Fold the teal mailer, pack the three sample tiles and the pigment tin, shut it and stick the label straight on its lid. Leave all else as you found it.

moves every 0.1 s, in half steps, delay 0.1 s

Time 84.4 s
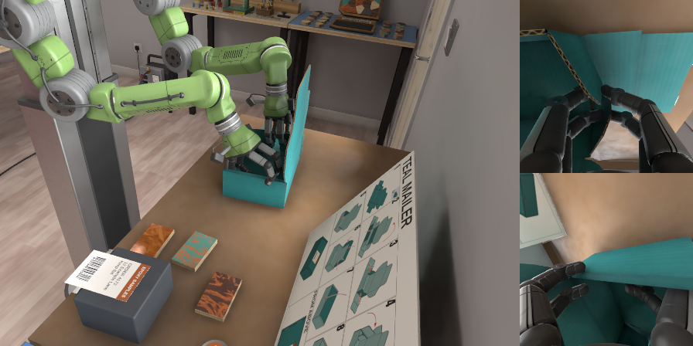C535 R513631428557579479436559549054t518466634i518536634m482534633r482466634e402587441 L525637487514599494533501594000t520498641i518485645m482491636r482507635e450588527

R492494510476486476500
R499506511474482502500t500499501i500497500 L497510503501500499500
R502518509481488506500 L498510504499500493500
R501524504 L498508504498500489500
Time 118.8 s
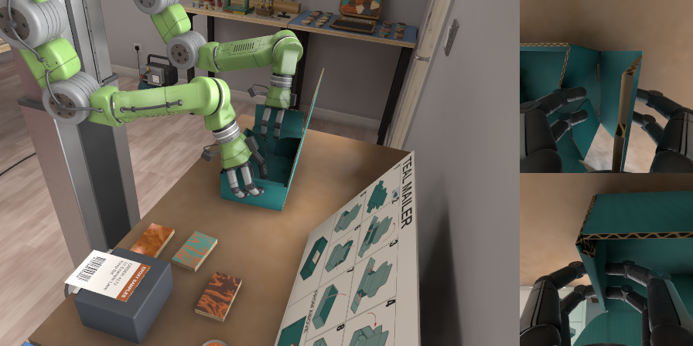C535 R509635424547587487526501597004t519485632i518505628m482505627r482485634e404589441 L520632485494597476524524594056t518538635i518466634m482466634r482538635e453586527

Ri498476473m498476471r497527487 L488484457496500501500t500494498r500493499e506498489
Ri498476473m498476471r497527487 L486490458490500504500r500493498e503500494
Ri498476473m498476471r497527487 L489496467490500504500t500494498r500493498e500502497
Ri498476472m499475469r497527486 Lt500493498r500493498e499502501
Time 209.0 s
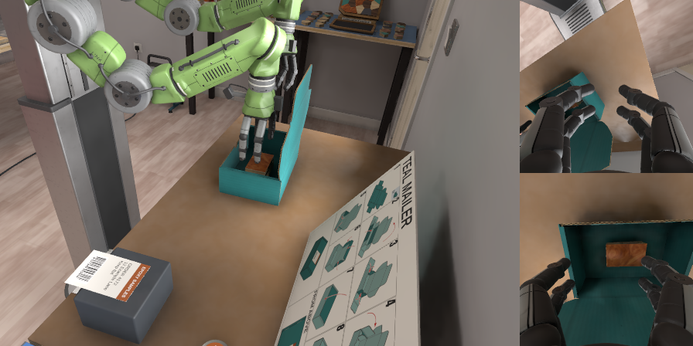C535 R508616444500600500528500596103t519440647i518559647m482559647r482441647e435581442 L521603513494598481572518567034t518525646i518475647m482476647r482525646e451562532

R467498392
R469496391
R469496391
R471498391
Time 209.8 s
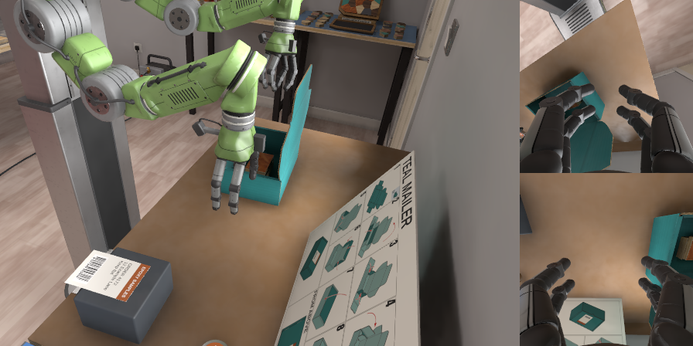C535 R497615397500600501528499596103t519440647i518559647m482559647r482441647e432579427 L521603512494598481572518567034t518525646i518475647m482476647r482525646e451563532

R496500388
R496500388
R494500389
R496500391
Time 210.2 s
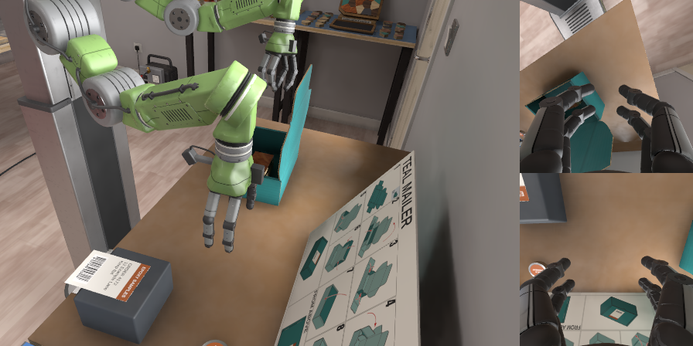C535 R497616373499600501528500596103t519440647i518559647m482559647r482441647e437575416 L521603512494598481572518567034t518525646i518475647m482476647r482525646e451563532

R497500389
R497502389
R494506389
R493516393
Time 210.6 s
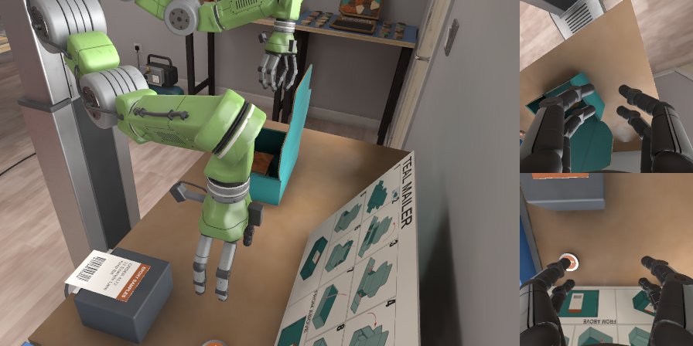C535 R496617349499600501528499596103t519440647i518559647m482559647r482441647e442568402 L521603512494598481572517567034t518525646i518475647m482476647r482525646e451563532

R488540406
R485556424
R489540456
hold
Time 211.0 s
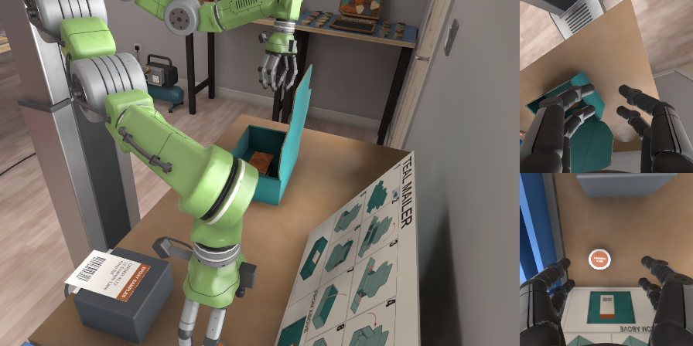C535 R494625328499600501528499596103t519440647i518559647m482559647r482441647e446557388 L521603512494598481572517567034t518525646i518475647m482476647r482525646e451563532

hold
L498500504
hold
hold
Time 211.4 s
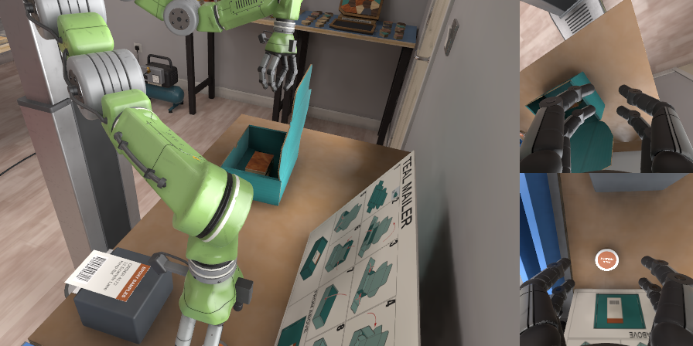C535 R493627326499600500529500596103t519440647i518559647m482559647r482441647e446556387 L521603512494598481572517567034t518525646i518475647m482476647r482525646e451562532

R500498503
hold
hold
hold
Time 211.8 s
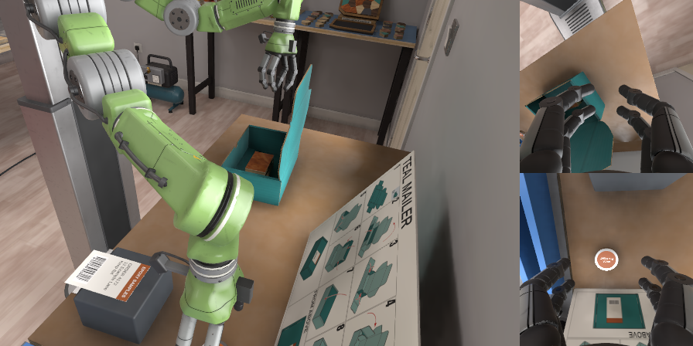C535 R494627326500600500529500596103t519440647i518559647m482559647r482441647e446556387 L521603512494598481572517567034t518525646i518475647m482476647r482525646e451563532

R498526504t500508500i500495500m500495500r500506500
R498556504t500513500i500489500m500489500r500511500
R498564504t500513500i500488500m500488500r500512500
R499552501i500488500m500488500r500512500
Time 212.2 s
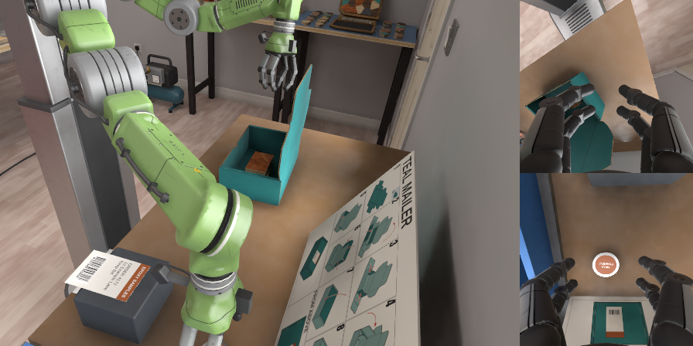C535 R494634327499600500528500596087t519449647i518552647m482552647r482448647e447555386 L521603512494598481572517567034t518525646i518475647m482476647r482525646e451563532

R499538501i500488500m500488500r500512500
R497522503t500502500i500488500m500488500r500512500e520442474
R498506504t500505500i500488500m500488500r500512500e509472489
R497500506499500499500t500507500i500488500m500488500r500512500e498508504
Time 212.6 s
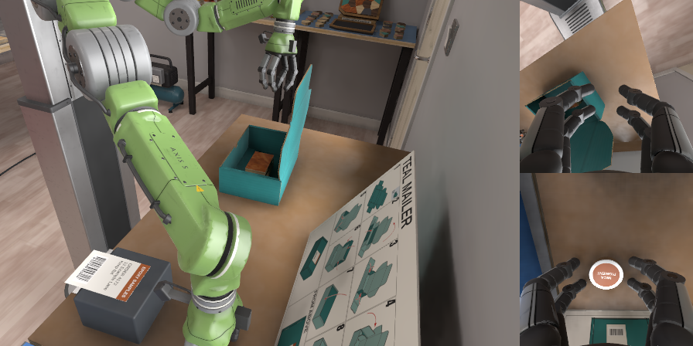C535 R494642327500600500529500596068t519455647i518539647m482539647r482462647e450545381 L521603512494598481572517567034t518525646i518475647m482476647r482525646e451563532

R497502506t500509500i500488500m500488500r500512500
Rt500511500i500495500m500489500r500505500
Rt500512500i500495500m500495500r500505500
Rt500511500i500495500m500496500r500503500
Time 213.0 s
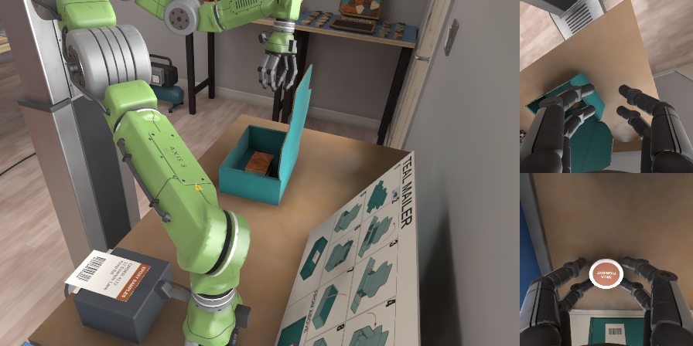C535 R494642327500600500529500596048t519466647i518530647m482527647r482472647e450546382 L521603512494598481572517567034t518525646i518475647m482476647r482525646e451562532

Rt500506500m500498500
Rt500501499i500497499m500497499
Rt500504498i500492498m500490498r500508498
Rt500509497i500485496m500484496r500514496
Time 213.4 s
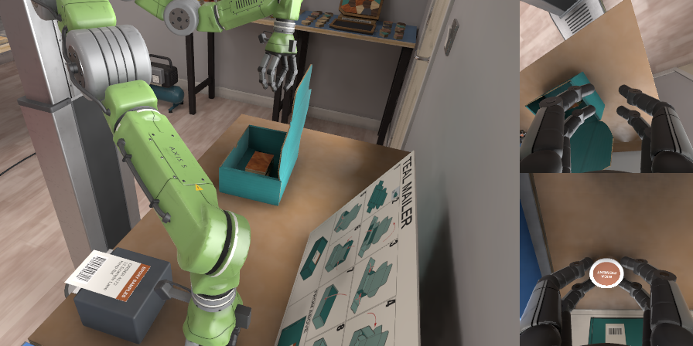C535 R494642327500600500529500596039t519473647i518528646m482526647r482474647e450546382 L521603512494598481572517567034t518525646i518475647m482476647r482525646e451562532

R496502504t500511497i500484496m500483495r500516495
Ri500486496
Rm500485495
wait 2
R497476500
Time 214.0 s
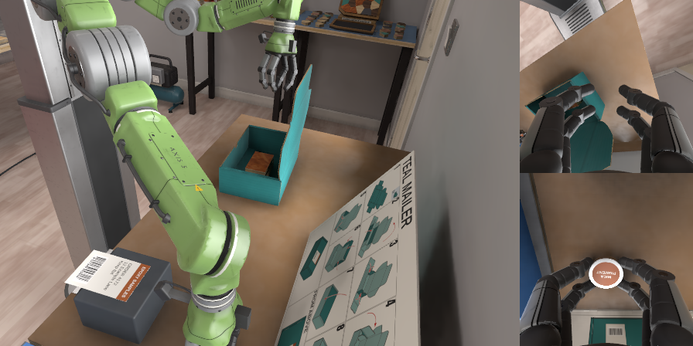C535 R494642327500600500529500596035t519474646i518525646m482523646r482476646e450546382 L521603512494598481572517567034t518525646i518475647m482476647r482525646e451562532

R497448500
R497416506
R498400515
R499408544
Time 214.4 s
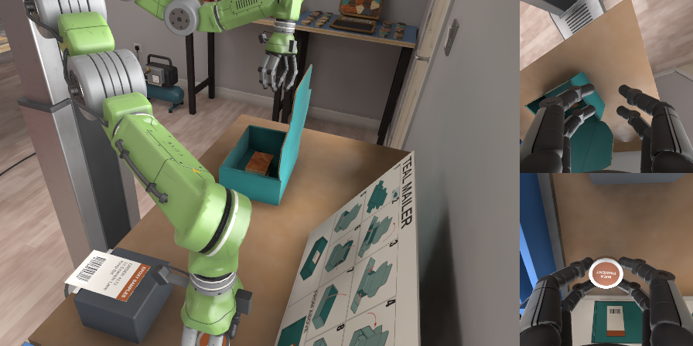C535 R494630327500600499529501596035t519474646i518525646m482523646r482476646e446556387 L521603512494598481572517567034t518525646i518475647m482476647r482525646e451562532

R501428572
R504458594
R506480605
R506494611
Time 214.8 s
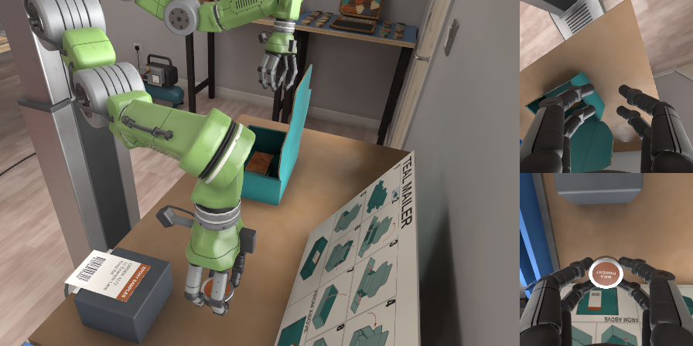C535 R494617342501600499529501596035t519474646i518525646m482523646r482476646e442565397 L521603512494598481572517567034t518525646i518475647m482476647r482525646e451562532

R504494612
R504494612
R504494612
R504494612
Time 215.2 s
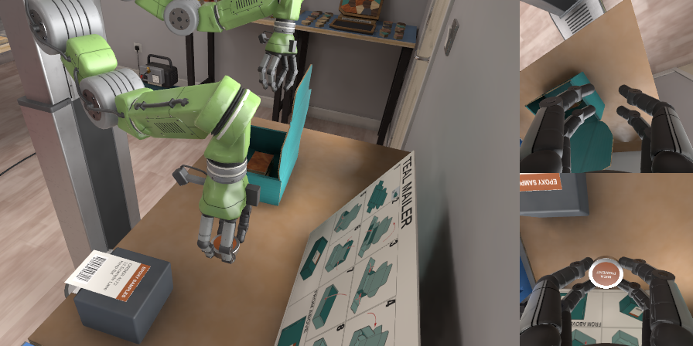C535 R495616365500600499528501596035t519474646i518525646m482523646r482476646e438574411 L521603512494598481572517567034t518525646i518475647m482476647r482525646e451562532

R504494612
R506494611
R506494611
R506494611
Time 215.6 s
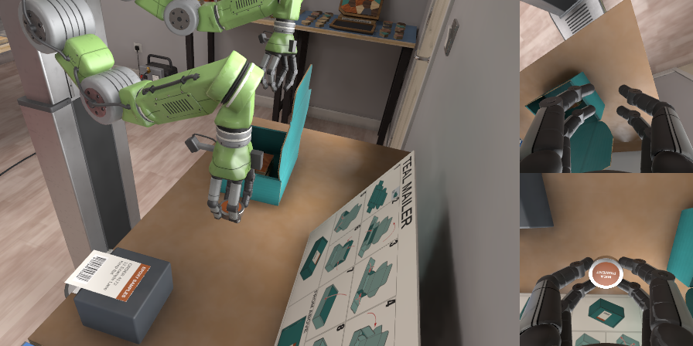C535 R497615389500600499529501596035t519474646i518525646m482523646r482476646e433578423 L521603512494598481572517567034t518525646i518475647m482476647r482525646e451562532

R509494611
R514496608
R520498609
R524498607
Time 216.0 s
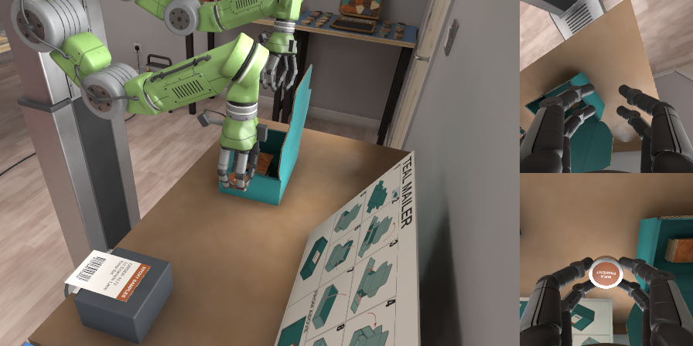C535 R499615412500600499529501596035t519474646i518525646m482523646r482476646e430579432 L521603512494598481572517567034t518525646i518475647m482476647r482525646e451562532

R526498606
R527498605
R527498605
R527498605
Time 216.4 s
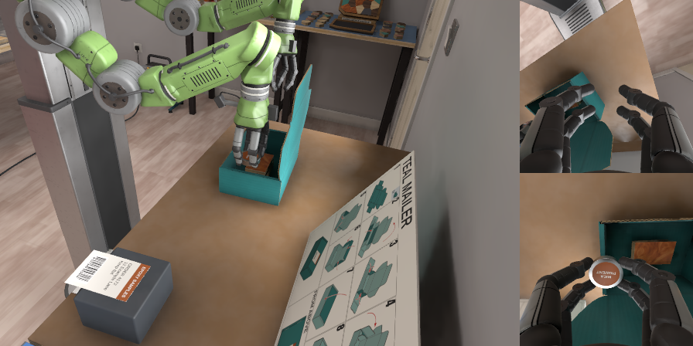C535 R505615434500600499529501596035t519474646i518525646m482523646r482476646e433580438 L521603512494598481572517567034t518525646i518475647m482476647r482525646e451562532

R526504603
R522528590
R518552570
R509564540
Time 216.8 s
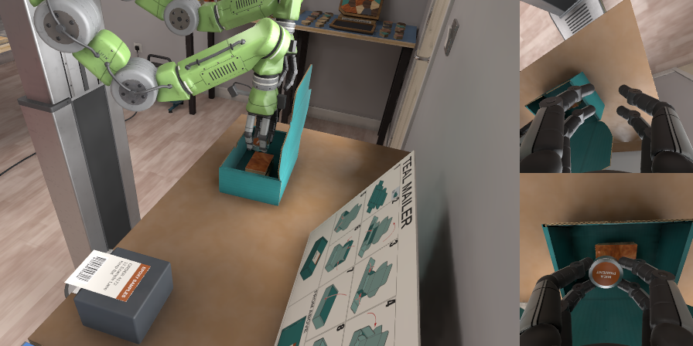C535 R511619455499600499528502596035t519474646i518525646m482523646r482476646e438580445 L521603513494598481572517567034t518525646i518475647m482476647r482525646e451562532

R502562514
R497550500
R496534498
R496516498
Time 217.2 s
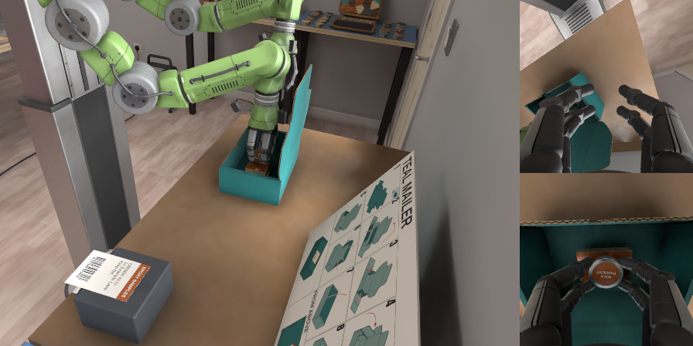C535 R512631458499600499529501596035t519474646i518525646m482523646r482476646e438583446 L521603513494598481572518567034t518525646i518475647m482476647r482525646e451562532

hold
hold
R499502499t499507498i501490498m501489497r501512497 L532496485496516490500t500503500i500497500m500497500r500503500
R499504499t500502499i500497499m500496499r500504499 L564492469492532483500t500508500i500492500m500491500r500509500
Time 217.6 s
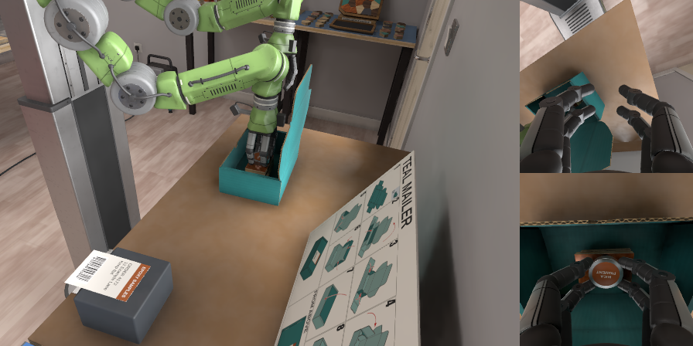C535 R512632458500600499529501596035t519474646i518525646m482523646r482476646e437584446 L522603512494598481573517566034t518525646i518475647m482475647r482525646e451562532

Rt500499500i500501500m500501500r500499500 L577490460491540478500t500510500i500490500m500490500r500510500
R497496497t500499500m500501500r500499500 L578490461490542477500
R497472497t500498500i500502500m500502500r500498500 L578488461488542475500
R497440497t500498500i500502500m500502500r500498500 L571488465488538475500
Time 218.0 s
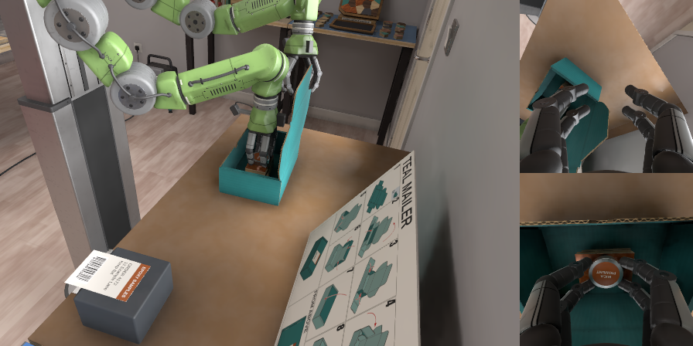C535 R512632458500600499529501596039t519472646i518527646m482525646r482474646e437584446 L539601504502597474591508540053t518535646i518466647m482466647r482534647e462563530

R490420482501496499500t500494500i500506500m500508500r500493500 L542492478492522483500
R481420464504492499500t500494500i500507500m500509500r500492500 L512494492
R469438439506484497500
R460458420509474498500
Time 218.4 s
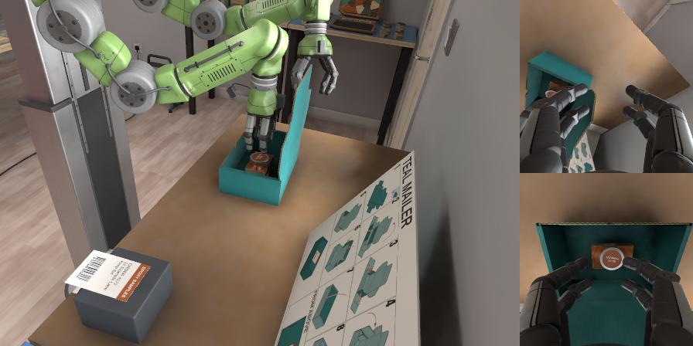C535 R510616453501600502524498597050t519467646i518532646m482532646r482468646e437582445 L547600500507595470596501527054t518535646i518465647m482465647r482535646e469563529

R458472409509472498500i500502501m500502501
R458476406510472496500i500501501
R461478406509472495500 L499500499
R465476408509468495500
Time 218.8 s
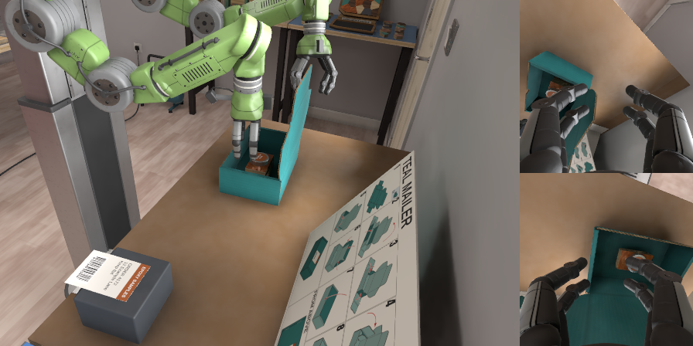C535 R501610434504599510504490599054t519465646i518535647m482535647r482466646e429578438 L547600500508595470596501527054t518535646i518465647m482465647r482535646e469563529

R475474410506462492500
R486472413505458487500
R501474421504454483500
R517476433502454482500
